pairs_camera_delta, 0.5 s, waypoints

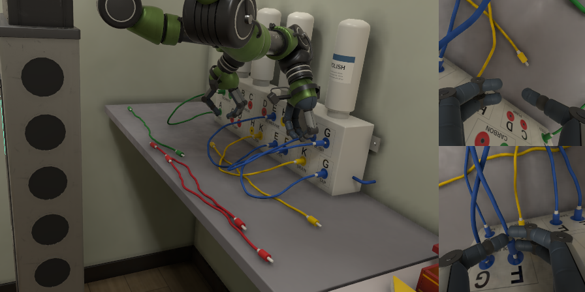R 198 -15 1057, 2 92 38, -35 -35 87, 3, tips 0 -13 129, 12 3 131, -12 11 131. L 14 -87 1267, 2 93 37, -89 -16 44, 26, tips 0 22 129, 12 -21 130, -12 -21 131. Base. Camera 436, 9 -94 -34

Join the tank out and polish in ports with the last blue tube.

R: position x=+6 y=-1 z=+2 grip=-3 thumb thumb_x=+0 thumb_y=+8 thumb_z=-4 index index_x=+0 index_y=-7 index_z=-4 middle middle_x=+0 middle_y=-6 middle_z=-3 | L: position x=+0 y=+0 z=+0 grip=+1 thumb thumb_x=+0 thumb_y=+1 thumb_z=+0 index index_x=+0 index_y=+0 index_z=+0 middle middle_x=+0 middle_y=+0 middle_z=+0 | base forward=+0 left=+0 turn_left=+0.0
